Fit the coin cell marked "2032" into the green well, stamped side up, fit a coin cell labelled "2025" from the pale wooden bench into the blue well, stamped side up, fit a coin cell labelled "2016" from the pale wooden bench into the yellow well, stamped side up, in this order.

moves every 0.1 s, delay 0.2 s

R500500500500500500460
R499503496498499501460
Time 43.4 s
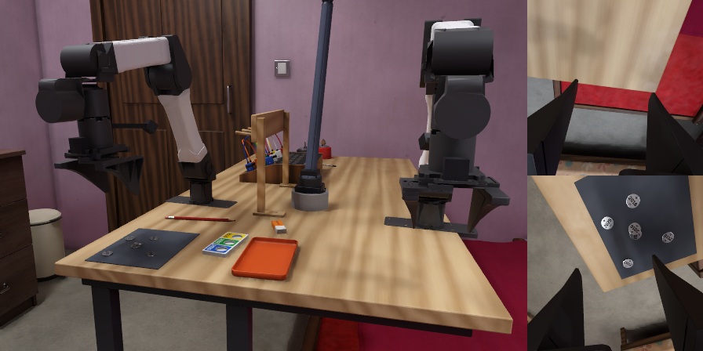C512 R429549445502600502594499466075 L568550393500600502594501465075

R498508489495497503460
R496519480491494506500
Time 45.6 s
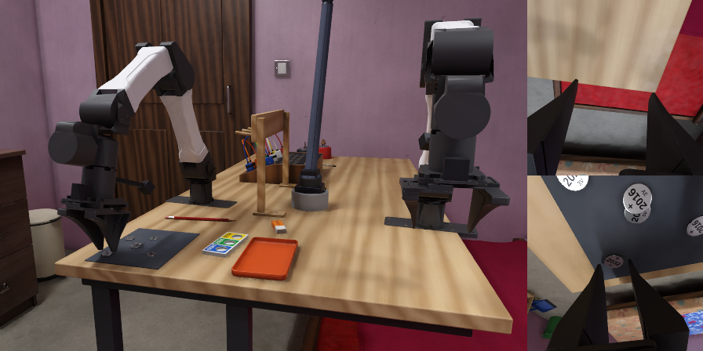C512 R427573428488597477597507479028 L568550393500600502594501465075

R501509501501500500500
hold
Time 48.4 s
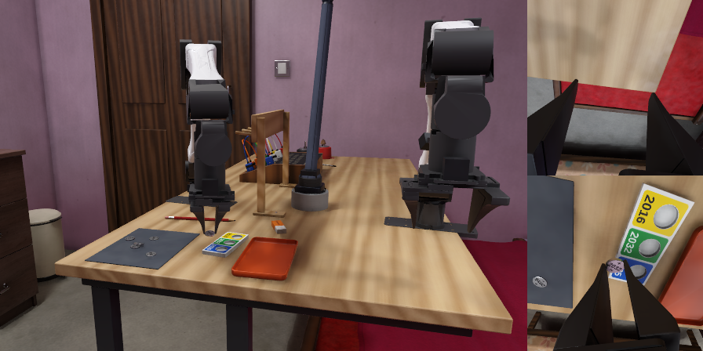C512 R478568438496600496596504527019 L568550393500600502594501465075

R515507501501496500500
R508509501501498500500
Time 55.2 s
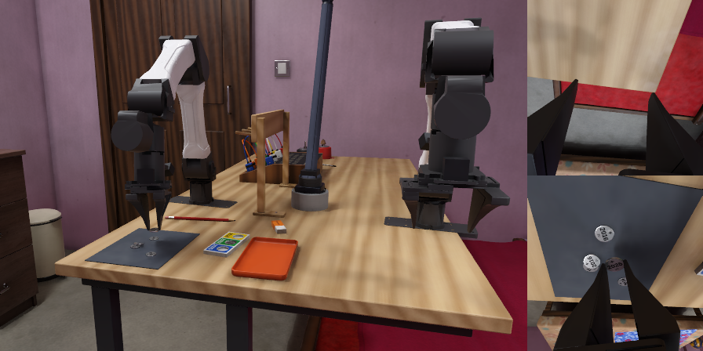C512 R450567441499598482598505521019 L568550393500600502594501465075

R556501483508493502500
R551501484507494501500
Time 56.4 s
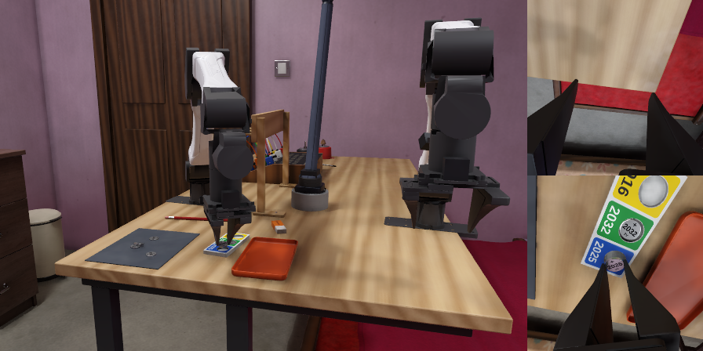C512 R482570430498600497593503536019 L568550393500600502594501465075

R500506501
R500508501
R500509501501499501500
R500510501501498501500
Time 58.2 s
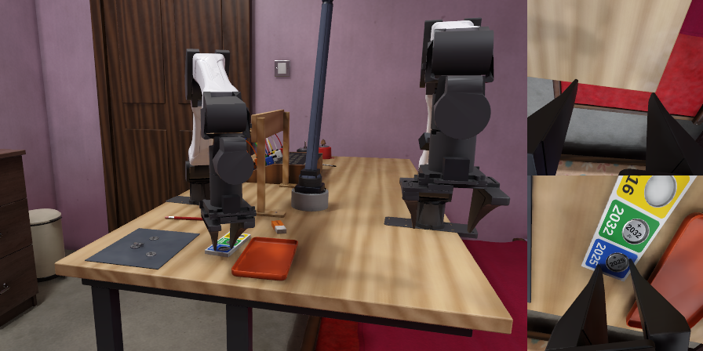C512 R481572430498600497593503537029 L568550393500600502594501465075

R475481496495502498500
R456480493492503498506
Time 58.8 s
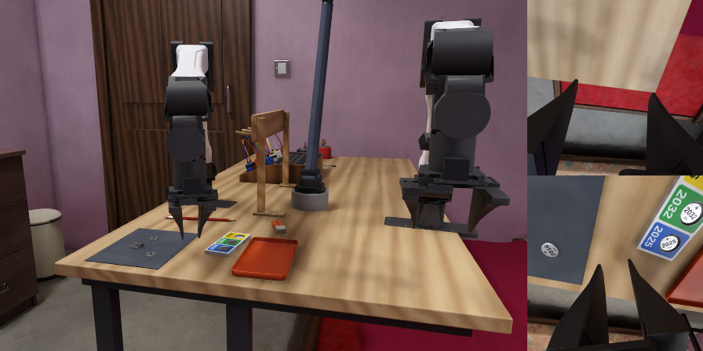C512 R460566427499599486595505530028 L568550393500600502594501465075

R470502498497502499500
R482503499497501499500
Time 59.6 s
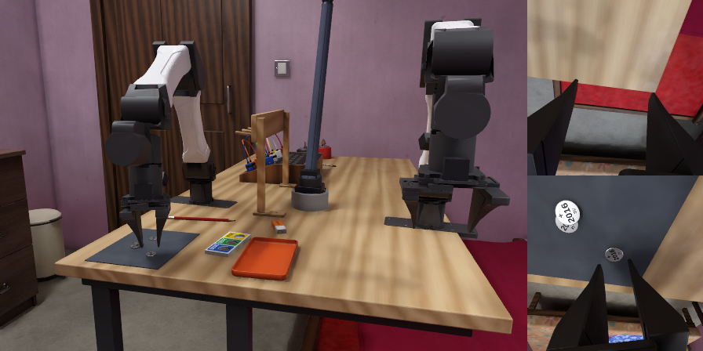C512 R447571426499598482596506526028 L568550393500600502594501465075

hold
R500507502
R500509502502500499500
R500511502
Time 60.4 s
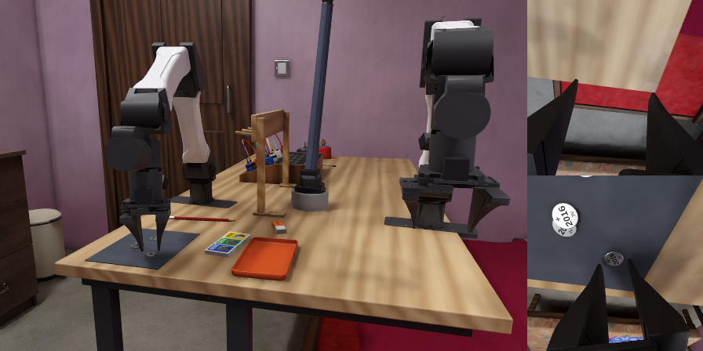C512 R447573426500599483596505527028 L568550393500600502594501465075

R500510502
hold
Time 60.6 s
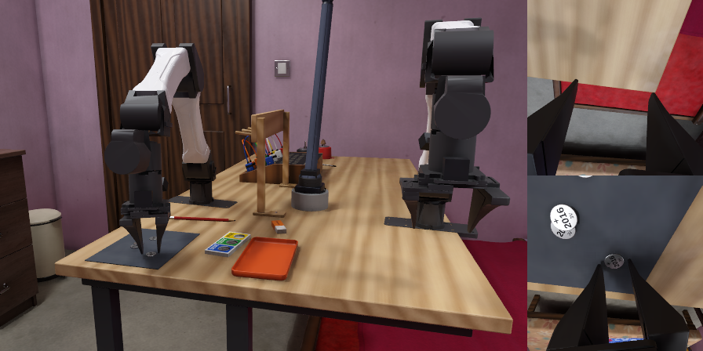C512 R447574426500599483596505526028 L568550393500600502594501465075

hold
R499508503502500499496
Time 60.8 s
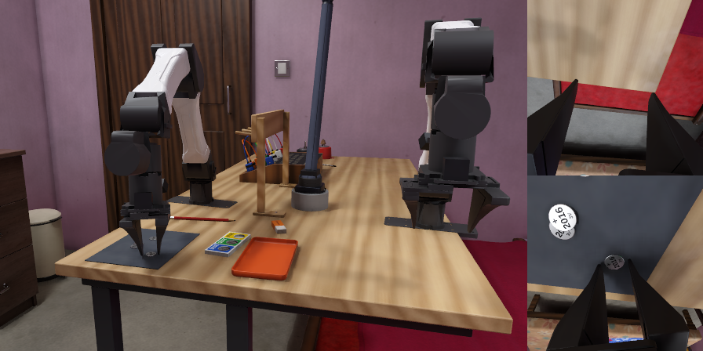C512 R447574426500599483596505526028 L568550393500600502594501465075

hold
hold
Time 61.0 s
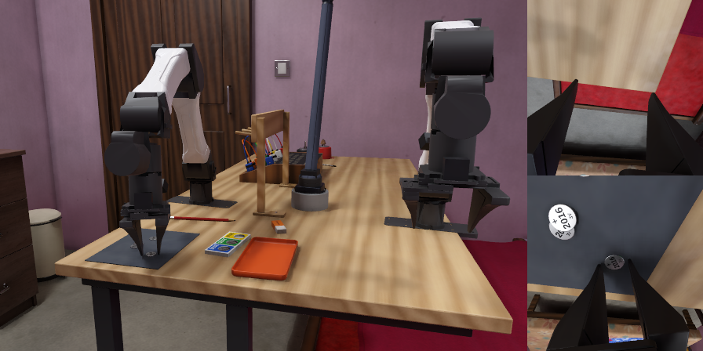C512 R447574426500599483596504527024 L568550393500600502594501465075

R499507502501500500497
hold
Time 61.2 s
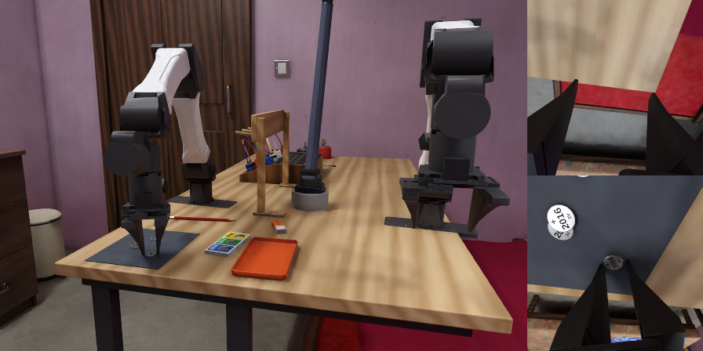C512 R447574426500599483596504527024 L568550393500600502594501465075

R498508503502500499496
hold
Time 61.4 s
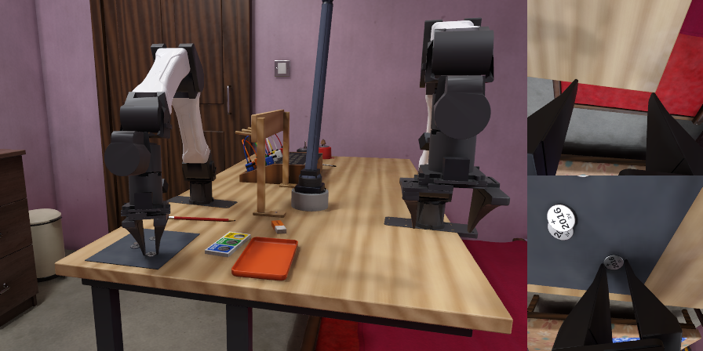C512 R447574426500599483596505527021 L568550393500600502594501465075

hold
hold
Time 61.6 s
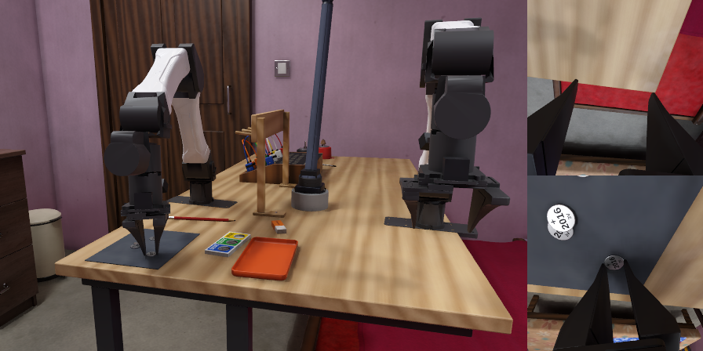C512 R447574426501599483596504527019 L568550393500600502594501465075

R505494501500500500497
R512481501499499500500
R522474507500497501500
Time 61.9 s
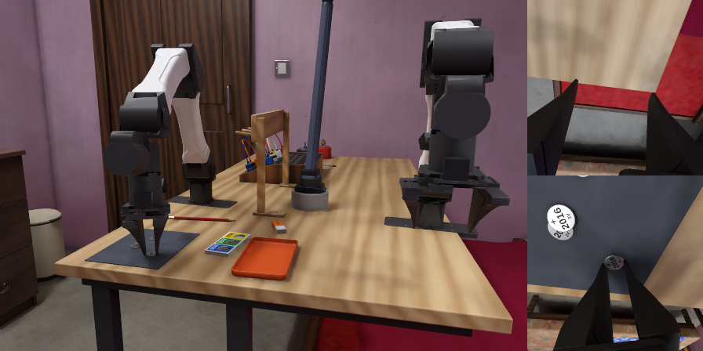C512 R448574426501599483596504527019 L568550393500600502594501465075

R533472512502495502500
R543478517503493503500
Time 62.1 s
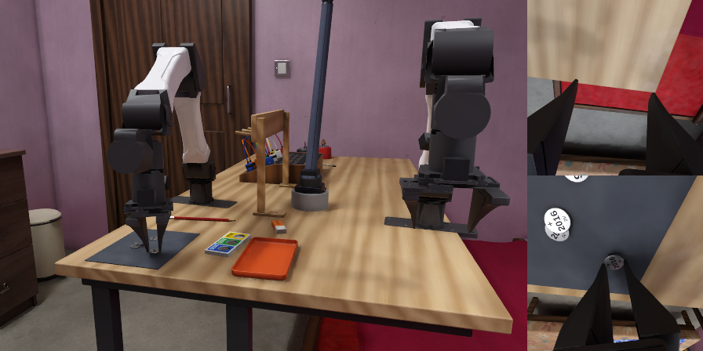C512 R451571428501599485596503528019 L568550393500600502594501465075

R546485520504492503500
R546493522505492503500
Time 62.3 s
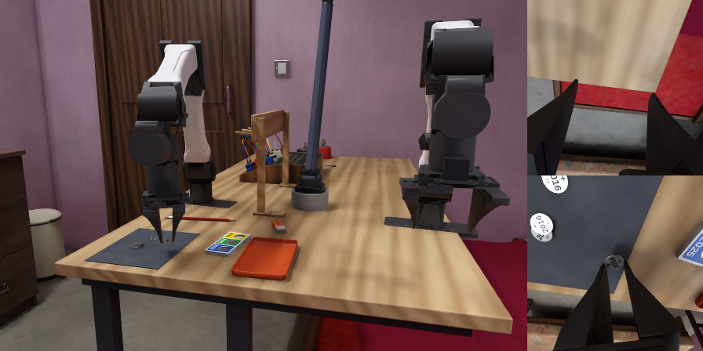C512 R460567432500599489594504533019 L568550393500600502594501465075

R545499524507493503500
R543501524506493503500
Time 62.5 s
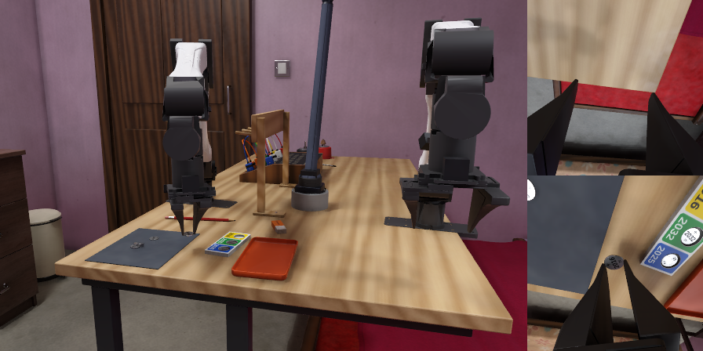C512 R469566435499600492592504539019 L568550393500600502594501465075

R539503523506494503500
R533506521506495502500
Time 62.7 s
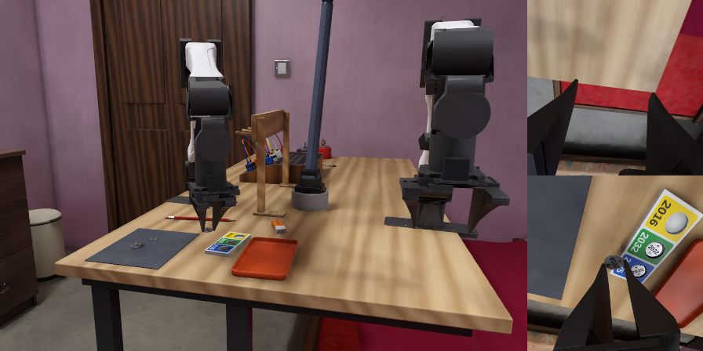C512 R478566439498600496590503543019 L568550393500600502594501465075

R527509518506496502500
R518510512504497501500
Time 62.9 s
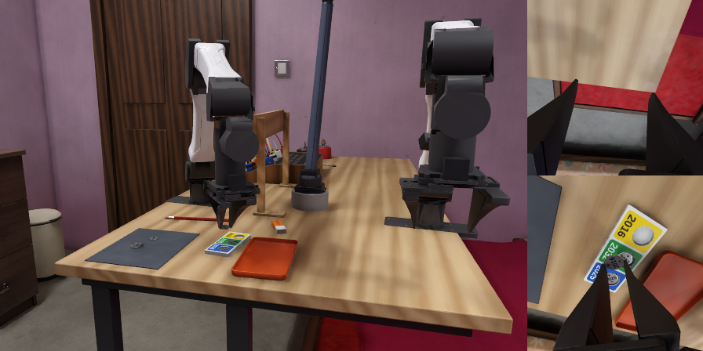C512 R485566443498600499588503547019 L568550393500600502594501465075

R510510508503498501500
R505510505
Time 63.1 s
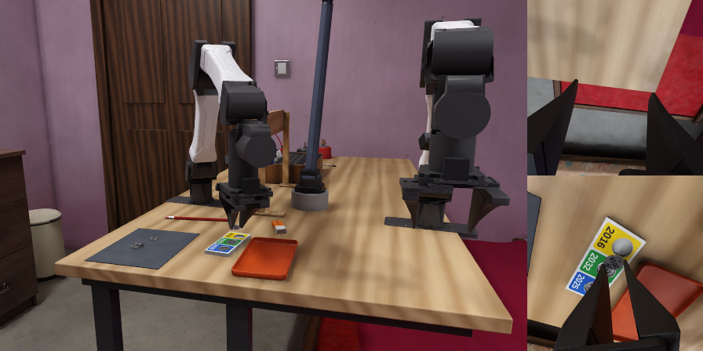C512 R489568445497600501587502549019 L568550393500600502594501465075

R502511504
R501510504
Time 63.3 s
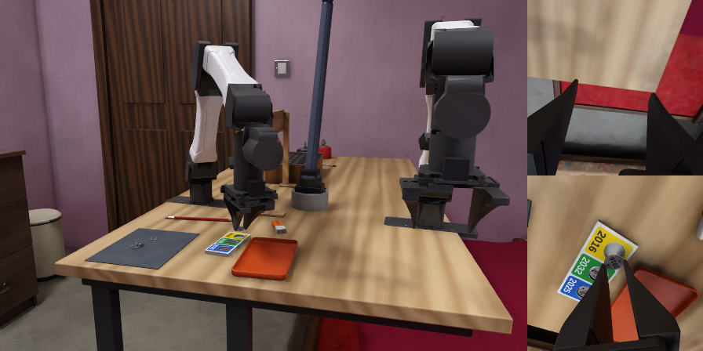C512 R489569446497600502587502549019 L568550393500600502594501465075

hold
hold
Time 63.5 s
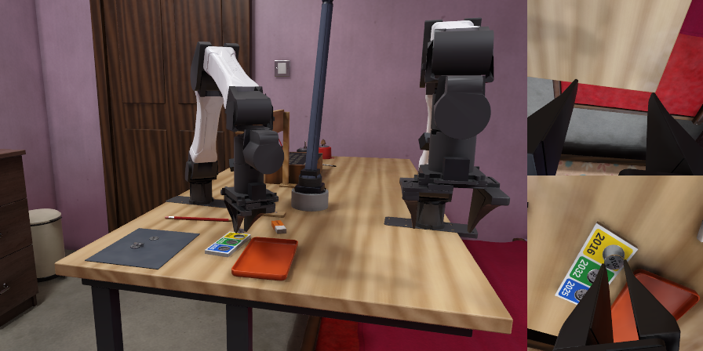C512 R489570446497600502587502549019 L568550393500600502594501465075

hold
R501506502501499500500
R501507502501498500500
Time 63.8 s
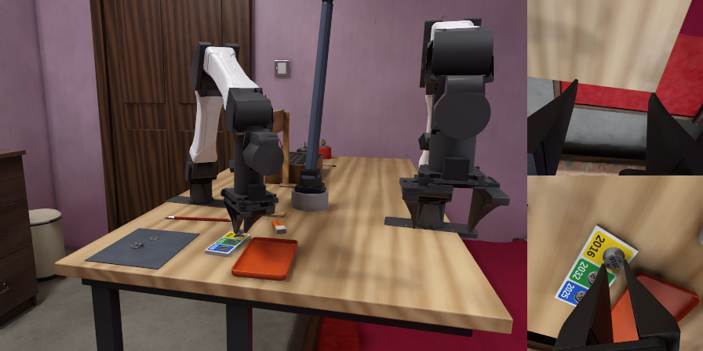C512 R489570446497600502587502549019 L568550393500600502594501465075

R501507503501497500500
R501508502501497500500
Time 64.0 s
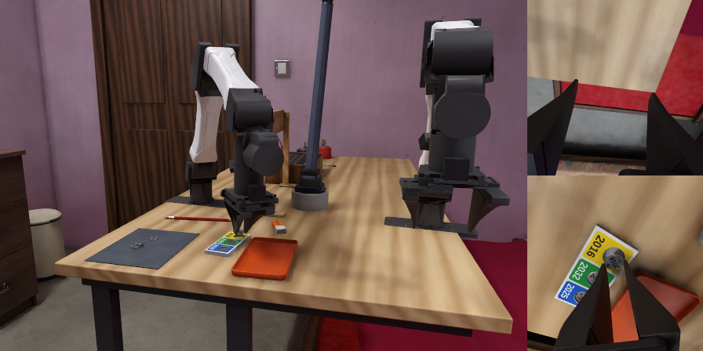C512 R489571446497600502587502550019 L568550393500600502594501465075

R501508502
R501507502
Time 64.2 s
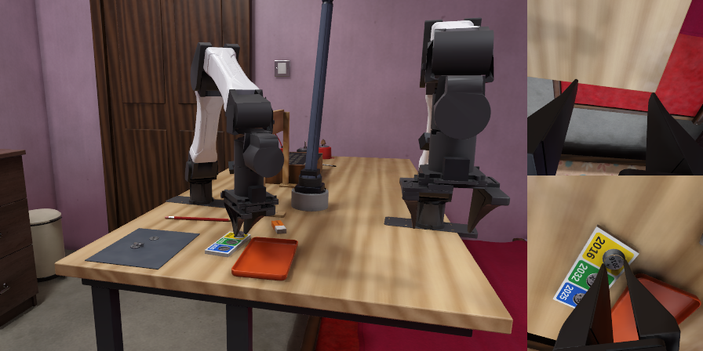C512 R489571446497600502586502551019 L568550393500600502594501465075

R501507502
R500507502
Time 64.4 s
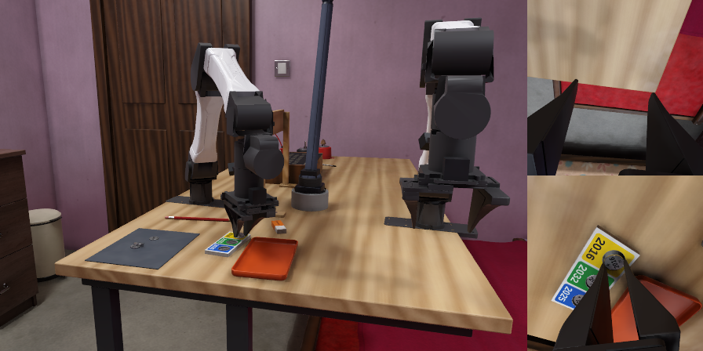C512 R489572446497600501586502552019 L568550393500600502594501465075

hold
R501506503502498500500
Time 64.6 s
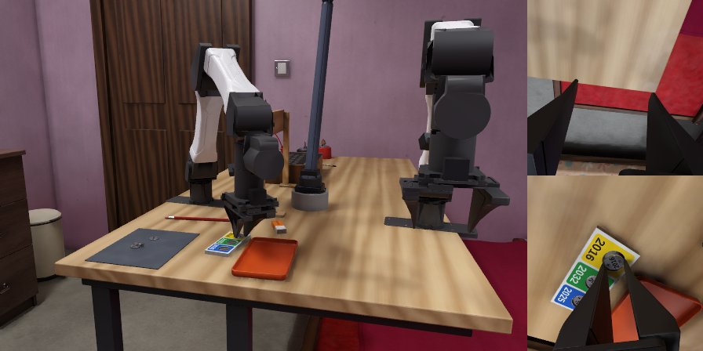C512 R489572446497600501586502552019 L568550393500600502594501465075

hold
hold
R500506502502500500503
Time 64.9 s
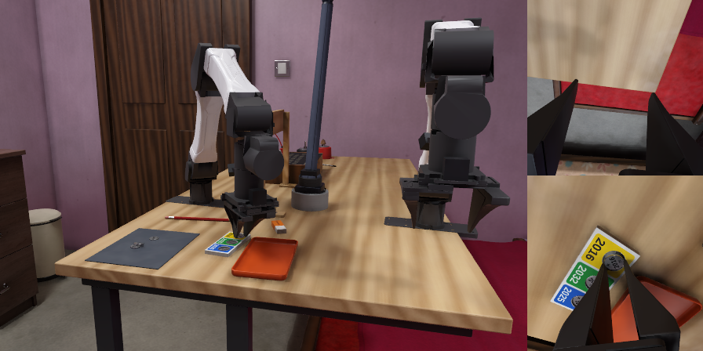C512 R489572446497600502585501552019 L568550393500600502594501465075

hold
R501503502501501500500
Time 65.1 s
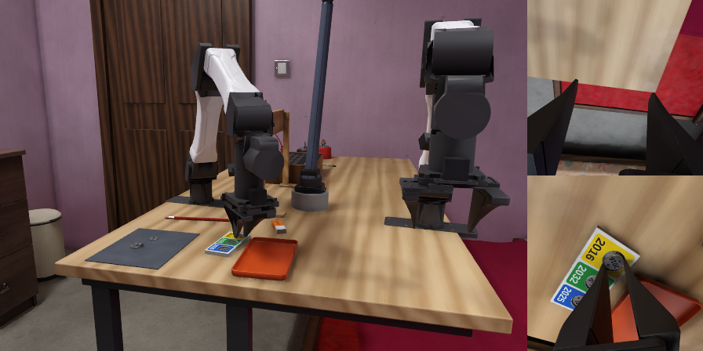C512 R489572446497600502585501552022 L568550393500600502594501465075

R500498501501503500500
R500487501500503500500
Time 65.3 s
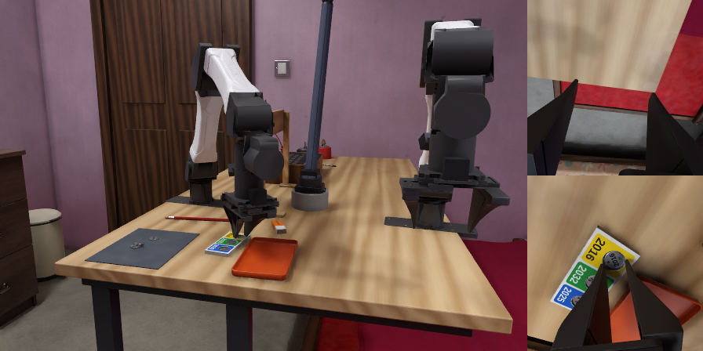C512 R489572446497600502586502552022 L568550393500600502594501465075

R501469503499500499500
R500453507497498498540
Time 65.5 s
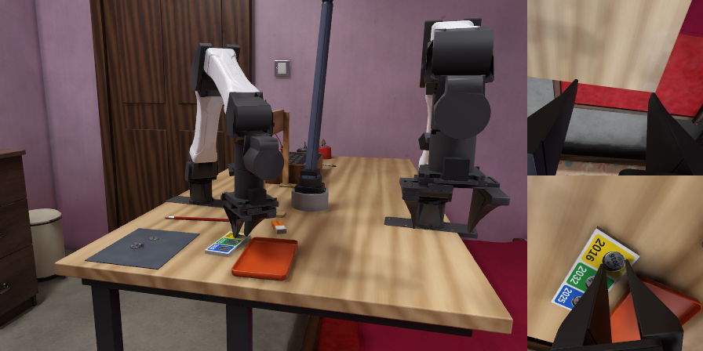C512 R489571447497600503587502550022 L568550393500600502594501465075

R497444512496498497540
R496449514497498498540
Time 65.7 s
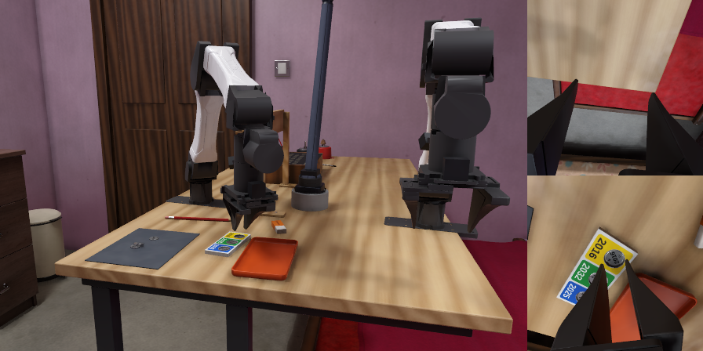C512 R488564448497600503586501551029 L568550393500600502594501465075

R496462513498498499524
R498478510
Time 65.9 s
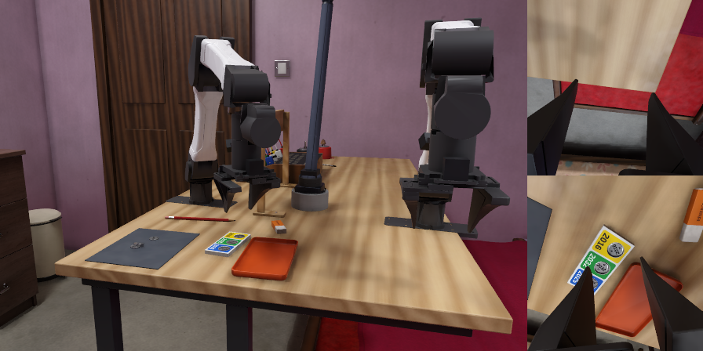C512 R487554451498600500586502551069 L568550393500600502594501465075

hold
hold
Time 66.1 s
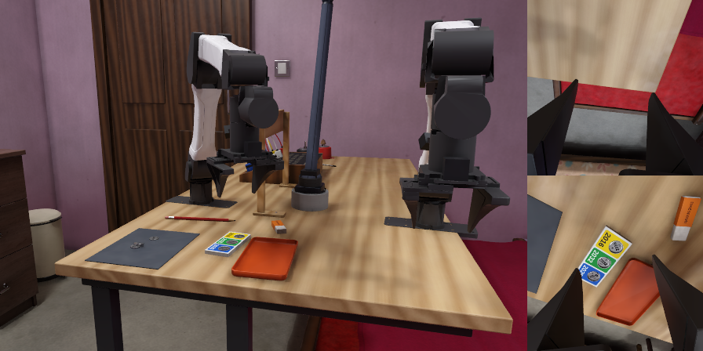C512 R486550453498600501585502552075 L568550393500600502594501465075

hold
hold
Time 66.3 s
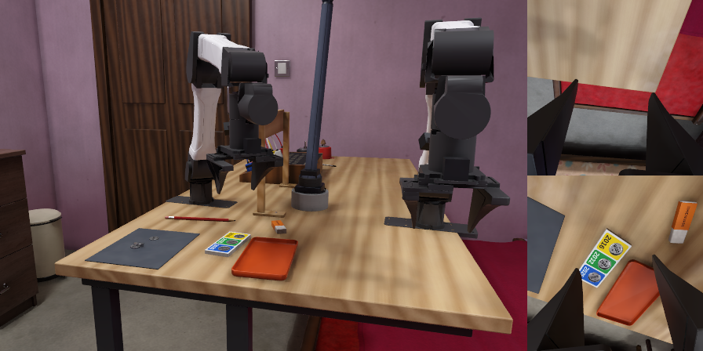C512 R486550453498600501585502552075 L568550393500600502594501465075

hold
hold
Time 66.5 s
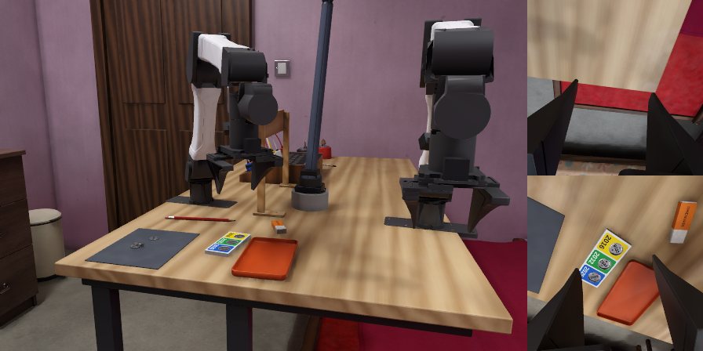C512 R486550453498600501585502552075 L568550393500600502594501465075

hold
hold
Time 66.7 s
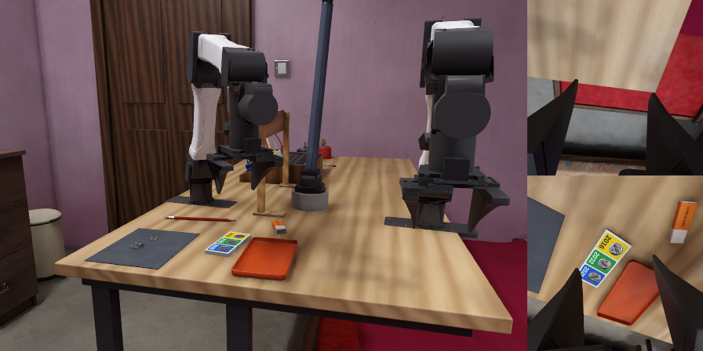C512 R486550453498600501585502552075 L568550393500600502594501465075

hold
hold
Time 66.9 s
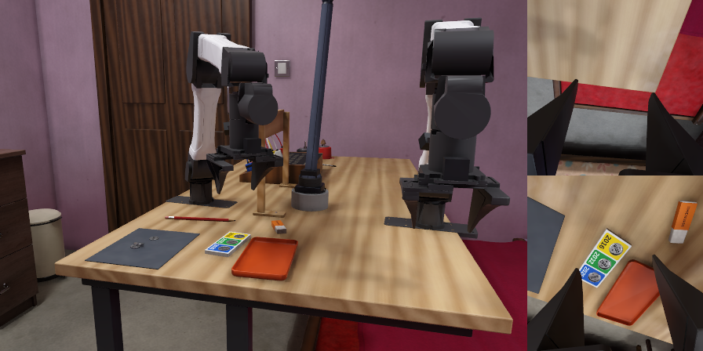C512 R486550453498600501585502552075 L568550393500600502594501465075

done
